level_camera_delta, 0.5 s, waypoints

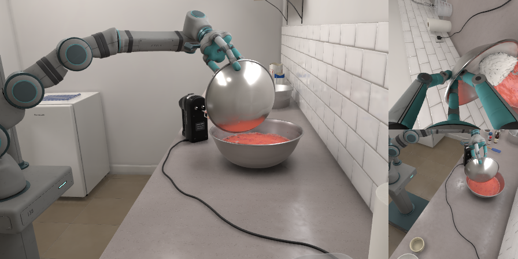R 126 122 1042, 43 51 -74, 20 75 63, 0, tips 0 -12 178, 7 4 178, -6 6 178. Camera 451, -1 28 96, 100 5 0

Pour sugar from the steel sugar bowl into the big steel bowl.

R499498509492500498517t500523486i473485479m525483479
